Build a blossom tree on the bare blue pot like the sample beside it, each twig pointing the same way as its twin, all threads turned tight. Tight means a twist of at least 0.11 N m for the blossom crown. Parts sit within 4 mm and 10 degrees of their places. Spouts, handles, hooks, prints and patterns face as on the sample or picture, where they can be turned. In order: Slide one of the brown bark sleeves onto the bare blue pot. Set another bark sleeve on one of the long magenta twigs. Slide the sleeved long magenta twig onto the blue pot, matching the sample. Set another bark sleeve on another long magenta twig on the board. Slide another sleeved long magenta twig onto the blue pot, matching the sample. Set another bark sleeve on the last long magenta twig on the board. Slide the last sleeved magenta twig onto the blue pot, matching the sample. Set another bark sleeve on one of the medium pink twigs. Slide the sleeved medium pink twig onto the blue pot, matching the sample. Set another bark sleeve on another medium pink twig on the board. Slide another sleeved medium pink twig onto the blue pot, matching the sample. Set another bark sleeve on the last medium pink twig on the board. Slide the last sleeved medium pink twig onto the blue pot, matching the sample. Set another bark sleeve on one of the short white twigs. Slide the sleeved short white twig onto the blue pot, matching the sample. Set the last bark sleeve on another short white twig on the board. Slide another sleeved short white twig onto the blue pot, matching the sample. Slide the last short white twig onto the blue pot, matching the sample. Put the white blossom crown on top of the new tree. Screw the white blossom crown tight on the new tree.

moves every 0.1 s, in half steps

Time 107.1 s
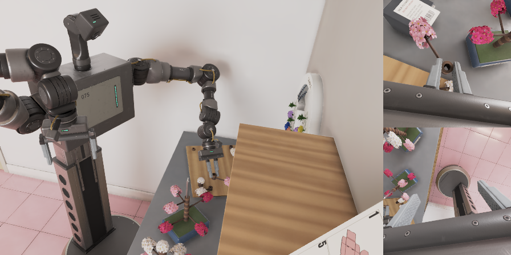C534 R418642417500600500404500472110e358568398 L534735507518574435403500474020e526652608

L440414426500524500500e527462450
L438412425500526500500
L438414427500526500500
L438414427500526500500
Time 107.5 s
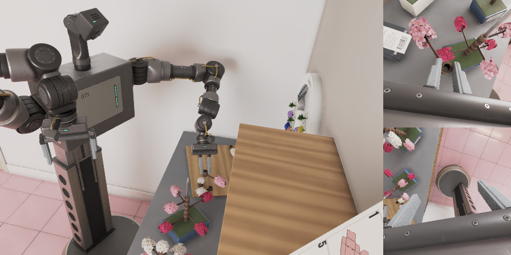C534 R418642418500600500404500472110e358568398 L521717492506574433400500491020e532644597

L441416428500524500500
L441416428500524502500
Re498500500 L444422434500522502500e512444423
L451432442500520500500e507448430
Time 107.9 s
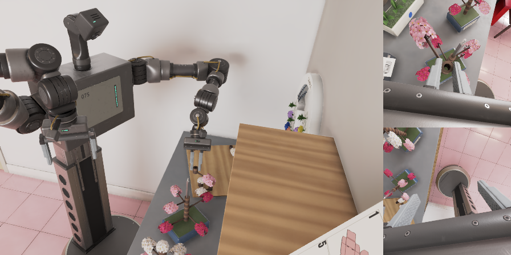C534 R418642418500600500404500472110e358568398 L509700478494574433400500508020e535634581

L465450459500516500500e502462452
L479468474500510500500e500478469
L491486490e499488486
Re500500500
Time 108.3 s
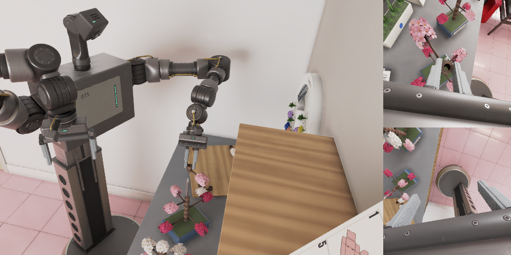C534 R418642417500600500404500472110e357568399 L504693471490575434401500516020e535628573

hold
L500498500
hold
hold
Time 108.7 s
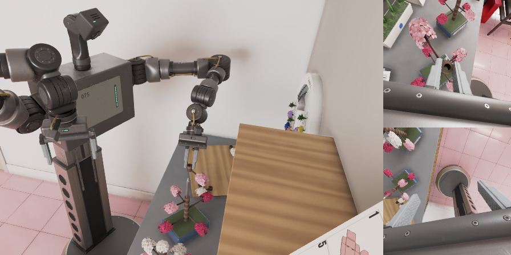C534 R418642418500600500404500472110e358568398 L504693472489574434401500516020e535628573

hold
L500500498
L498502482
L493504465
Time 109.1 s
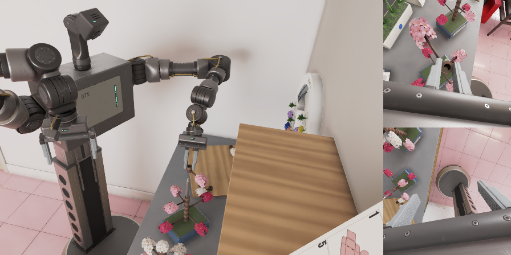C534 R418642418500600500404500472110e358568398 L504693469489574434401500516020e536628572

L493512463
L495518472
L499524488
L500526498
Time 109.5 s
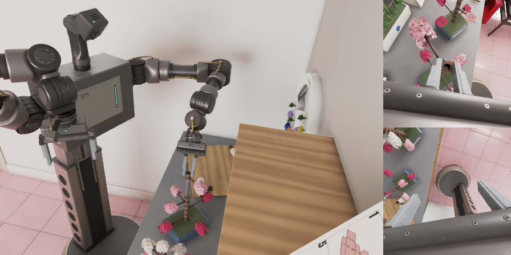C534 R418642417500600500404500472110e358568398 L503697464489575434401500516020e536630566

L501528504
L501530504
L500530500
L500530498
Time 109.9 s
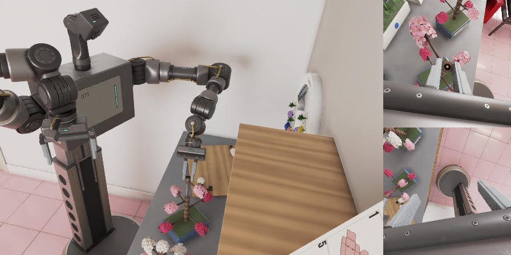C534 R418642418500600500404500472110e358568398 L503703465490574434401500516020e536635566

L500520498
hold
hold
hold
hold
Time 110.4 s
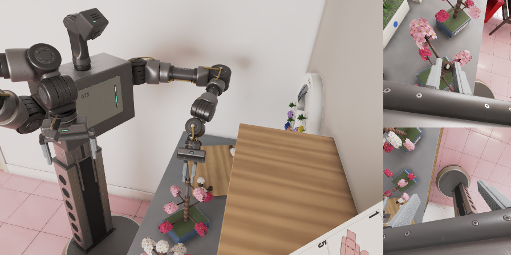C534 R418642418500600500404500472110e358568398 L503705465489574434401500516020e536637565

L500510502
L499522502
L500532502
L500538500
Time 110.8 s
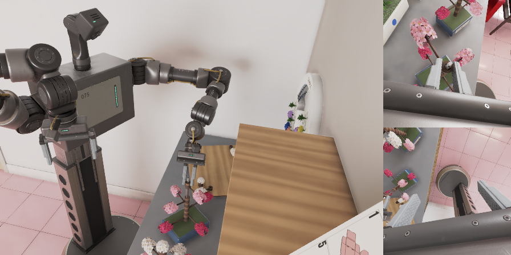C534 R418642417500600500404500472110e358568398 L503710465489574434401500516020e536640565

L500538500
L500538500
L500538500
L498538500
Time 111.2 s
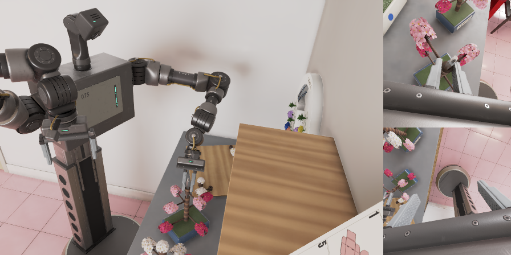C534 R418642418500600500404500472110e358568398 L503717465489575434401500516020e535646565

L498534500
L500528500
L500516500
L500506500500500500510
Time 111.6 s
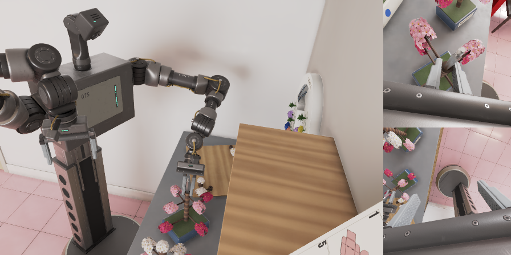C534 R418642418500600500404500472110e358568398 L503722465489574434401500516020e534650565

hold
hold
hold
hold
hold
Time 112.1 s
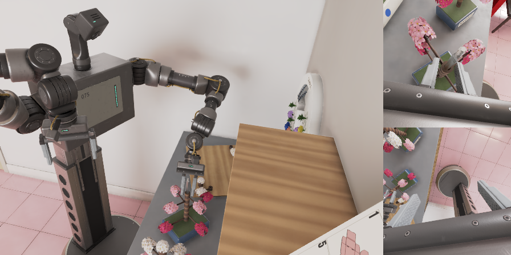C534 R418642418500600500404500472110e358568398 L503722465489575434401500516030e534650565

L501492512
L504482526
L515476552498494500500e503478555
L529476575498486500500
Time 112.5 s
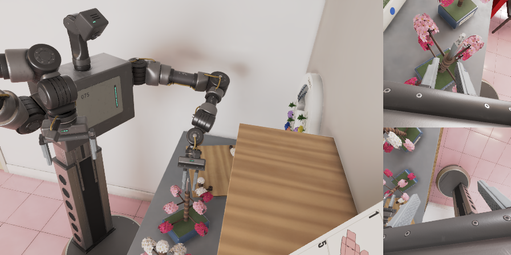C534 R418642417500600500404500472110e358568398 L505719472491574434401500513030e535648571

L548494595500470500500
L565514605500456500500
L573532610500448500500
L575534609500446500500e470516604
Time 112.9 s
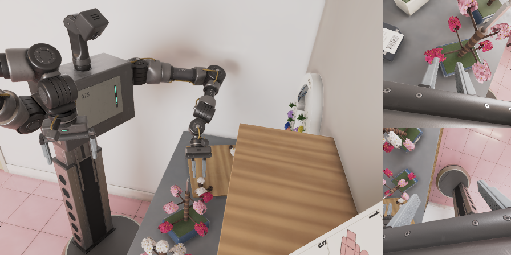C534 R418642418500600500404500472110e357568398 L518722493512574434402500482030e532649593

L577536609500446500500e468508595
L577536611500444500500
L575534611500446500500
L574534614502446500500
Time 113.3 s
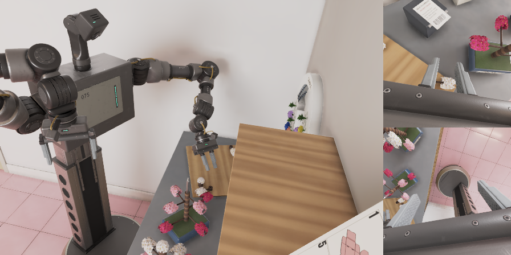C534 R418642417500600500404500472110e357568399 L534729516536574443416500446030e525651612

L574534614500446500500
L573534612500446500500
L574536614500444500500e475496539
L574534614502444500500e482494527
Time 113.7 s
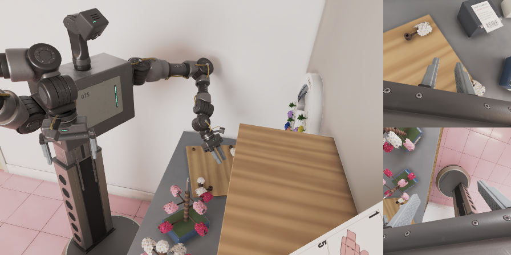C534 R418642418500600500404500472110e357568398 L549737539554574461442499418030e518651623

L572534614502446500500e485496522
L572534616500446498500e486498520
L570534616500446498500
L566534615500446500500
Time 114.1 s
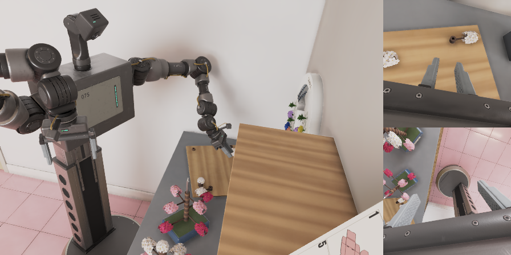C534 R418642418500600500404500472110e357568398 L563744563565574484477499403030e515650627

L566534615500446500500
L566534615502446500500
L565534614502446500500
L566534615500444502500
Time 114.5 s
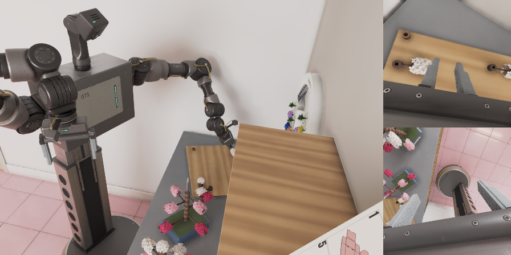C534 R418642418500600500404500472110e357568398 L577751587566574510516499401030e515652627

L564534616500444502500e519516468
L561532613502446500500
L557530603502450500500
L548528591500456502500
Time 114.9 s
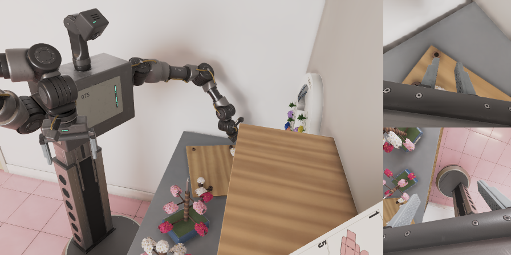C534 R418642418500600500404500472110e357568399 L589757610558574534551500414030e519656620

L535520567500468502500
L522512538500480500500
L508506516500490500500
hold
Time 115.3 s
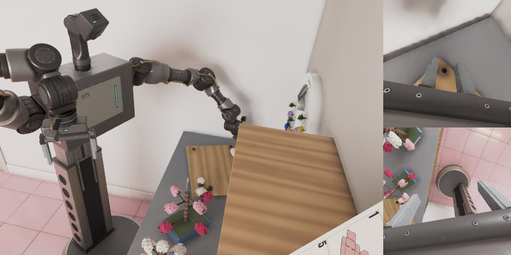C534 R418642418500600500404500472110e357568398 L593760618553574541562500421030e521661615

hold
hold
L501500498
L501506498
L501514498
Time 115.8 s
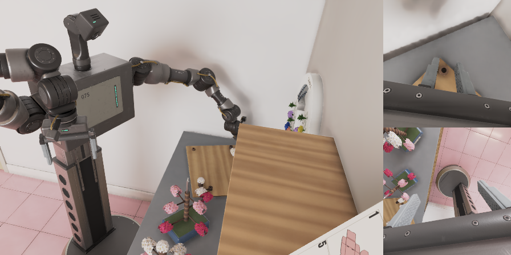C534 R418642418500600500404500472110e357568398 L593761618553575541561500421030e521661614

L500526500
L500540500
L500542498
L500532498
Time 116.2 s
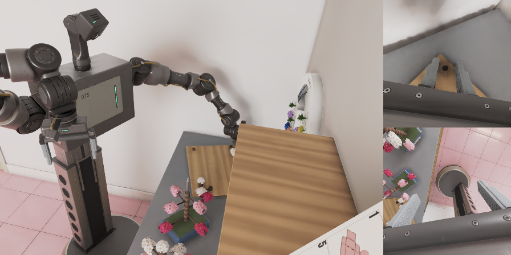C534 R418642418500600500404500472110e357568398 L593768617553575541561500421030e521666610

L500518500
L500508500
hold
L498500500
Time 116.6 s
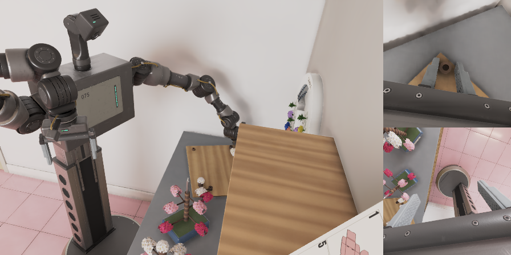C534 R418642418500600500404500472110e357568398 L593770617553574541561500421030e521668609

L498502500500500500487
hold
L500500500
hold
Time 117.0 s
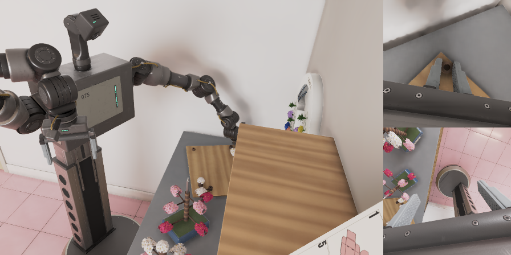C534 R418642418500600500404500472110e357568398 L593770618553575541561500421020e521668609

hold
hold
L500500500500500500495
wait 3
L498484500
L498464500
L499436502
